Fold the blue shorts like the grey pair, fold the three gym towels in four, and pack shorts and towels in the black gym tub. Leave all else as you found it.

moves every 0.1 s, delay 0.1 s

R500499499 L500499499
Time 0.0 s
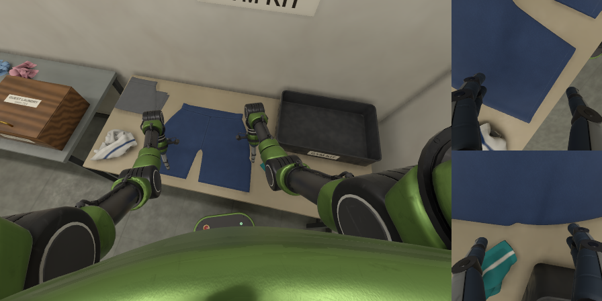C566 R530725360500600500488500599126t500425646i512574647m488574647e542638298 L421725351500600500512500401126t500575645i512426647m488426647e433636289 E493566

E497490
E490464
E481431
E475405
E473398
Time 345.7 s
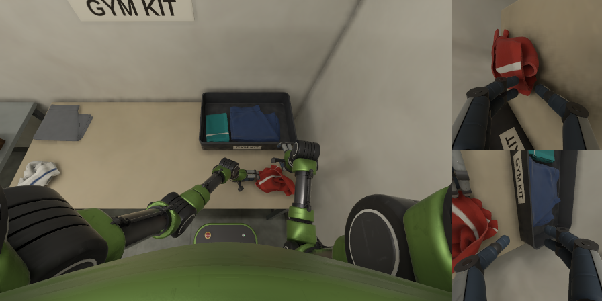C564 R567705343493576564499436576055t500463646i512536647m488535647e555655236 L541748328581558507443582495026t500522645i512479647m488479647e464651268 E500564

L513493499
L511492500
L508493500
L504495499
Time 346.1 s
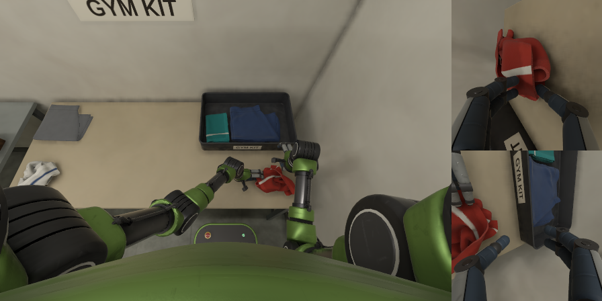C564 R567705343493576564499436576055t500463646i512536647m488535647e555655236 L546746328581558507442582495026t500522645i512479647m488479647e466650269 E500564

hold
hold
hold
hold
hold
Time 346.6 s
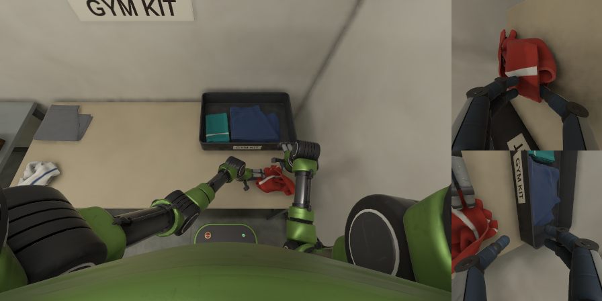C564 R567705343493576564499436576055t500463646i512536647m488535647e555655236 L547745328581558507442582495026t500522645i512479647m488479647e466650269 E500564

hold
L499499499
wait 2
Lt500496500i500504500m500504500
Lt500495500i500505500m500505500
Lt500495500i500505500m500505500
Lt500495500i500505500m500505500
Lt500495500i500505500m500505500
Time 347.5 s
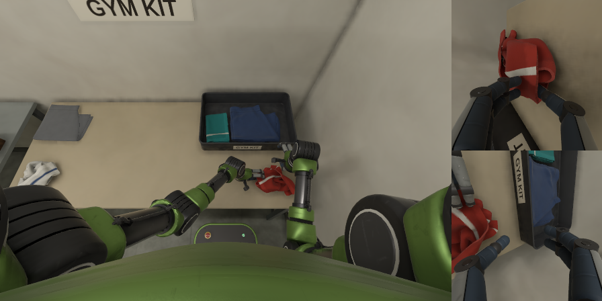C564 R567705343493576564499436576055t500463646i512536647m488535647e555655236 L547745328581558507442582495018t500518645i512483647m488483647e466650269 E500564

Lt500495500i500505500m500505500
Lt500495500i500505500m500506500
Lt500495500i500505500m500506500
Lt500495500i500505500m500506500
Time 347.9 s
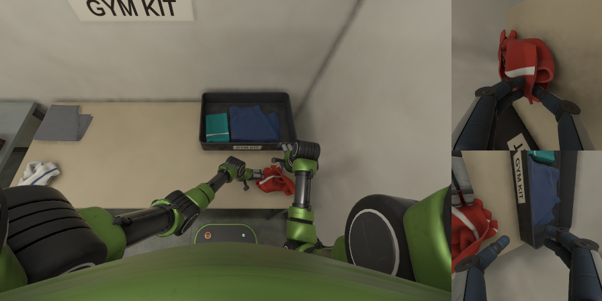C564 R567705343493576564499436576055t500463646i512536647m488535647e555655236 L547745328581558507442582495005t500512646i512489647m488490647e466650269 E500564

Lt500495500i500506500m500506500
Lt500494499i500506499m500506499
Lt500498499i500507499m500508499
Li500508499
Lt500496498i500504498m500504498
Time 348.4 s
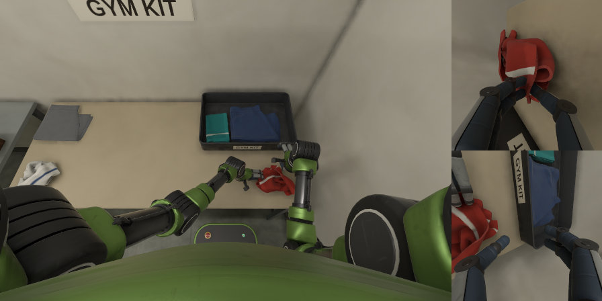C564 R567705343493576564499436576055t500463646i512536647m488535647e555655236 L547745328581558507442582495001t500511647i512492648m488494648e466650269 E500564

Lt500483492i500512494m500512493
Lt500471484i500520488m500520488
Lt500465477i500527484m500527483
Lt500465478m500527484
Lt500467479i500526485
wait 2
L499494499
